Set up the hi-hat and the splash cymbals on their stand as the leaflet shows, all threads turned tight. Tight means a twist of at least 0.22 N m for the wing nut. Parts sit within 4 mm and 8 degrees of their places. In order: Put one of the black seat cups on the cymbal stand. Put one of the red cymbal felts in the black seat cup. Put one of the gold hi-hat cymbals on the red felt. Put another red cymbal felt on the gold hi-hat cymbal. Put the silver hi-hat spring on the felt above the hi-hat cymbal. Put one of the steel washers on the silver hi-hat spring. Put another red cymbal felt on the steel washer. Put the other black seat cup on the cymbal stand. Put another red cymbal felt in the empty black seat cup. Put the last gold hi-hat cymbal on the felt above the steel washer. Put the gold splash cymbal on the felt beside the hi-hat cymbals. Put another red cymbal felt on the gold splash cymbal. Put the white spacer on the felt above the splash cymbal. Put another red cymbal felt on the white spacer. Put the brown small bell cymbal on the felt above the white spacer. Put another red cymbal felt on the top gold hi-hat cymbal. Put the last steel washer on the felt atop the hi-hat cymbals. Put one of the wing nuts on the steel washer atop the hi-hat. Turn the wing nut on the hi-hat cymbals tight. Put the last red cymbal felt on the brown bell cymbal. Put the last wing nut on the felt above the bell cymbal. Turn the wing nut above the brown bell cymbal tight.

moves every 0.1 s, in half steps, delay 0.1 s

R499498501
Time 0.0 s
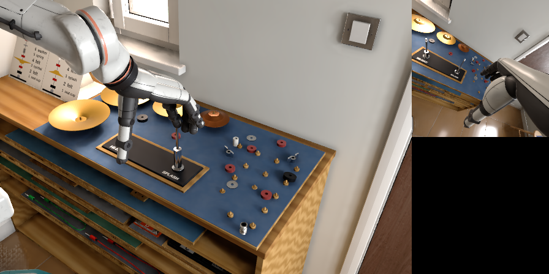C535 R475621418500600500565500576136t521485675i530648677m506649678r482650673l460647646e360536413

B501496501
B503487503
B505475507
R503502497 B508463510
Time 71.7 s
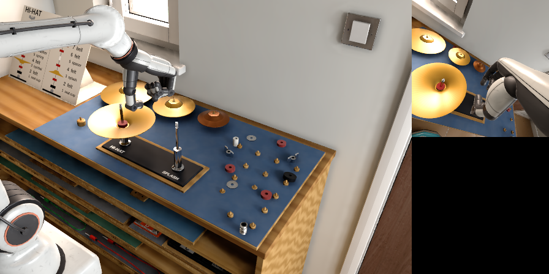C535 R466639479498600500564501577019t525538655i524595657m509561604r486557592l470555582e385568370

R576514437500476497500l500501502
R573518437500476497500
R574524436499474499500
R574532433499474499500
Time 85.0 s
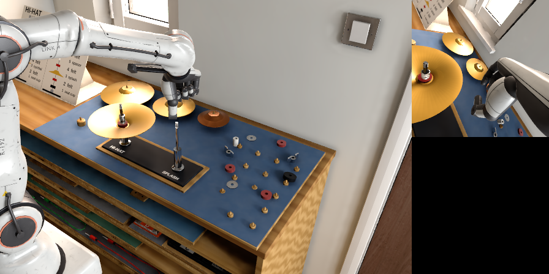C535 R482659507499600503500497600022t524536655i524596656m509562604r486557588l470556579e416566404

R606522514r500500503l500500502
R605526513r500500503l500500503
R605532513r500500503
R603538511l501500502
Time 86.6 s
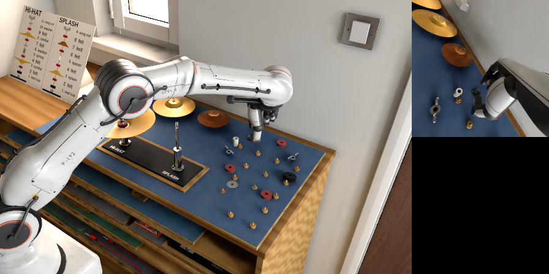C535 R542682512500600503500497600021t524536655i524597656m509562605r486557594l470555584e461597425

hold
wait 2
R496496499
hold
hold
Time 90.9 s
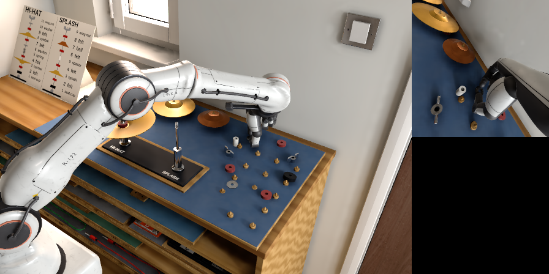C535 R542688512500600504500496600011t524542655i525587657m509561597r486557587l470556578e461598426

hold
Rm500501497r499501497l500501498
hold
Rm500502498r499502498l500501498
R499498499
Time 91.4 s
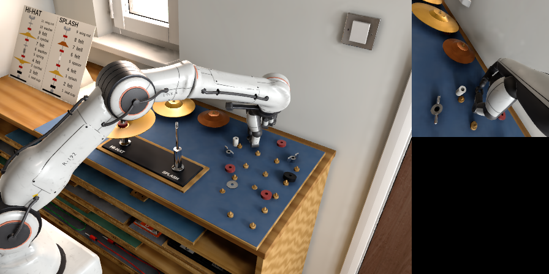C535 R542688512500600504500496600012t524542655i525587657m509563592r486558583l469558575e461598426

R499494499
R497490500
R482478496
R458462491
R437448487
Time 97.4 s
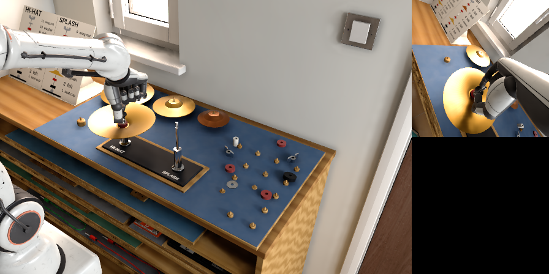C535 R441658498500600503500497600012t525542655i525586657m509564592r486560581l469558574e394565379

R499496499t501500500i500499500
Rt500499500i500501500
R506494500t500498500i500502500
R533494499t500497500i500503500
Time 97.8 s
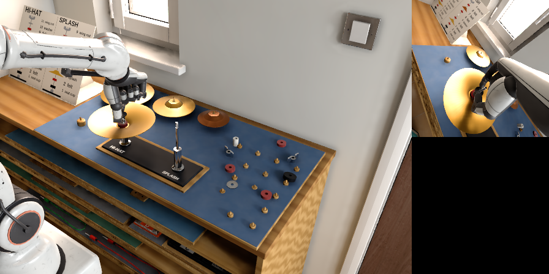C535 R441657498500600503500497600012t526541655i525587657m509564592r486560581l469558574e394565379

R561496499t499494500i499509500m500499506r500497504l500500504
R585502501500502500500t499496500m500499508r500496505l500499505
R600506503500504500500t499498499m499500509r500498509l500499504
R607508504499506499500m499499508r500500507l501497505
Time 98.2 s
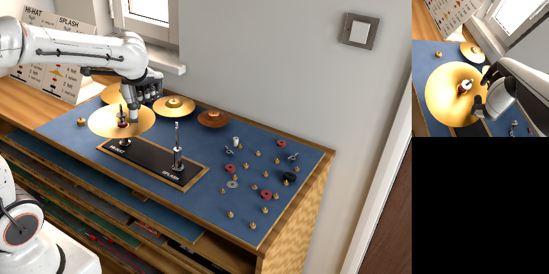C535 R455657498500600503501497600021t525536655i524595657m509562598r486557586l469558578e397564385

R607512504499506499500l501498504
R606514506500506497500r500500503l501498504
R605516504501506499500m500500501r500500502l501500503
R605516504501506499500m500500501r500500502
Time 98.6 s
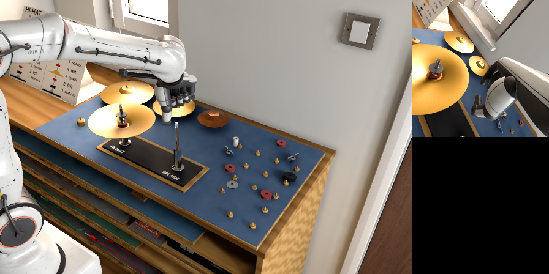C535 R479660500500600503505497600021t524537654i524596657m508561604r486557592l470555582e408564397

R603518505500506497500l500500502
R605520507500506497500l500500501
R603522505500506497500
R602522504500506497500
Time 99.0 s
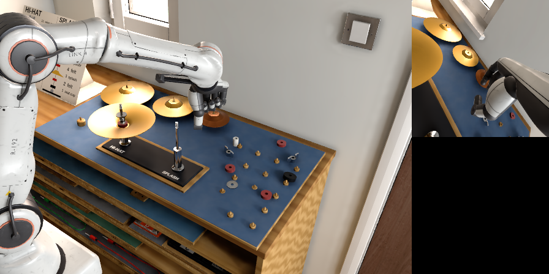C535 R501664501499600503509498600021t524537654i524596657m508561605r486557594l470555584e423568407

R603522505500508497500
R603524505
R603524505501506496500
R600524505503506497500
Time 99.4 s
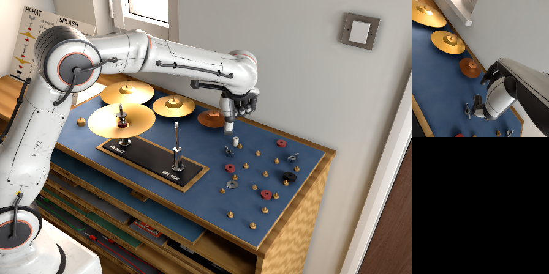C535 R524670502499600502513498599021t524537654i524596657m508561605r486557594l470555584e439576414

R600524505503506497500
R600528505500506497500
R602528504500506497500
R593526504503506497500
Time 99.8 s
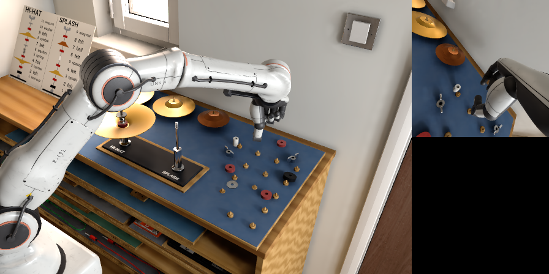C535 R547676504499600502517498599021t524537654i524596657m508561605r486557594l470555584e456589420

R586524500
R561518499501502496500
R538512502
R518504502
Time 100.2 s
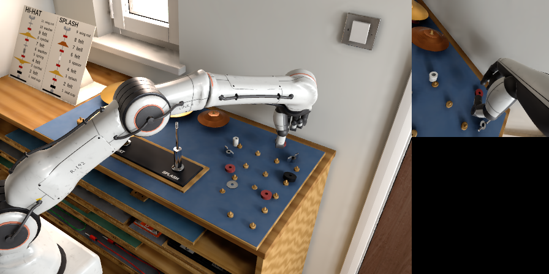C535 R563682504500600503519498598021t524537654i524596657m508561605r486557594l470555584e469606423

R508500500
hold
hold
R499498501
hold
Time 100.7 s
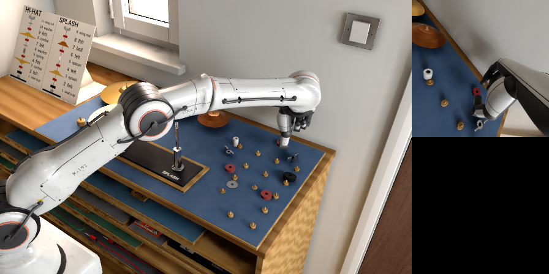C535 R565682504501600503519497598021t524537654i524596657m508561605r486557594l470555584e471609423

hold
hold
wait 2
R496496499
hold
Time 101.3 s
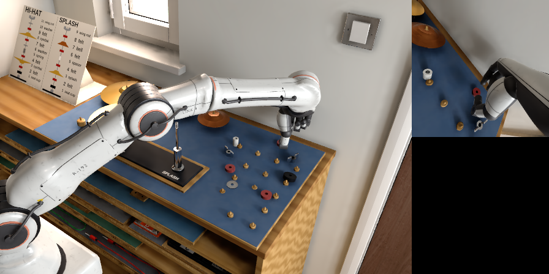C535 R566682504501600503519497598021t524537654i524596657m508561605r486557594l470555584e471609424

hold
R497498500
hold
Ri500499499
R499508501t500501500
R499520501
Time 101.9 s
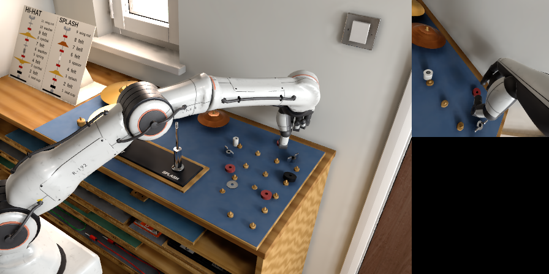C535 R565682504501600503519497598021t524537654i524596656m508561605r486557594l470555584e471609424

R500528500
R500526500
R499516499
hold
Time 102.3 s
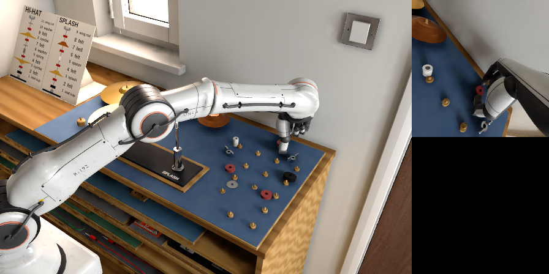C535 R566688504501600503519497598020t524537654i524596656m508561605r486557594l470555584e472611424

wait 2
Rt500504501i500496501
R497500500
Rt500504500i500495500
Rt500503500i501494500
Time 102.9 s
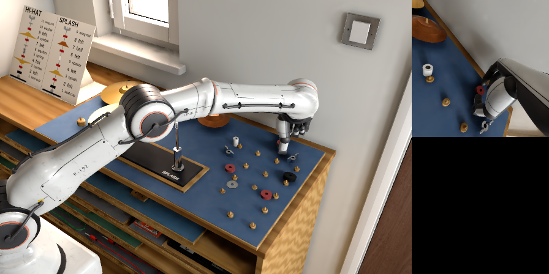C535 R566688504501600503519497598016t524540655i524594657m509561605r486557594l470555584e472610424

hold
Rt500502500i501495500
Rt500499499i500499499
Rt500501498i500497498m500501498r500500497l501501498
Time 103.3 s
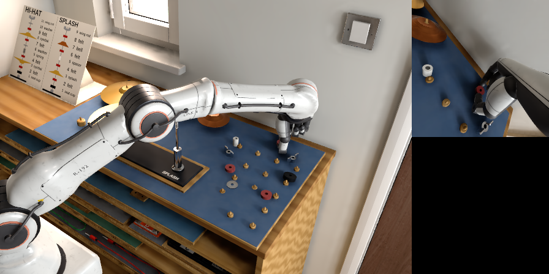C535 R565688505501600503519497598012t524542655i525590657m509561605r486557594l470555584e471610424

Rm500500495r500500496l501501496
R499500499t500503499i500496499r500500496
R499496499m500500495r500500496l501501496
R499488499m500500496r500500496l501501497
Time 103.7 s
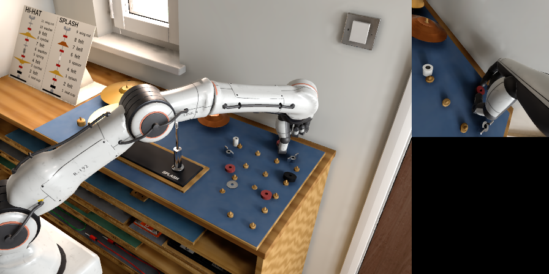C535 R565688505501600503519497598012t524542654i525589656m509561601r486557590l470556581e472611424

R482478498t501503500m500500496r500500496l500501497
R451468498i501497499m500500496r500501496l500500497
R422460498500498500500t501504499m500500496r500501496l500501497
R407454499m500501496l500501497
